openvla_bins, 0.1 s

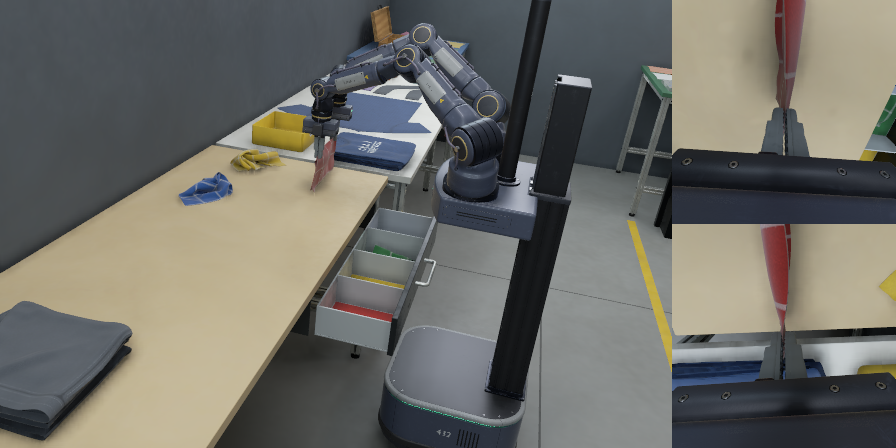R -9 -318 2358, -10 90 42, -97 -18 18, 3. L -59 -234 2167, -9 90 42, 97 18 -18, 2. Base. Camera 1633, 8 -90 -42

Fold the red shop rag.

131 132 129 129 126 132 12 131 132 129 130 126 132 0 128 128 128
